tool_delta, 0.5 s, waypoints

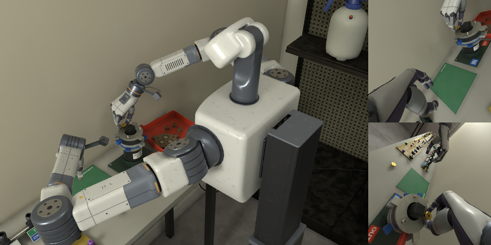R -247 1055 1373, -12 98 13, -74 0 -67, 7, tips 13 31 124, 15 63 125, 7 44 65, -9 41 57, -21 41 52. L -372 1046 1101, 0 100 0, 43 0 -90, 38, tips 15 -20 124, 24 -73 125, 6 -73 125, -10 -40 66, -22 -39 59. Base. Camera 1227, -1 61 80, 100 1 0

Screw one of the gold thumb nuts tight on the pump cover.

R500501500508500545493t506531486i506471486m500501498r499501499l500501499 L499500500500500500499t500500500i500499500m500499500r500500500l500500500
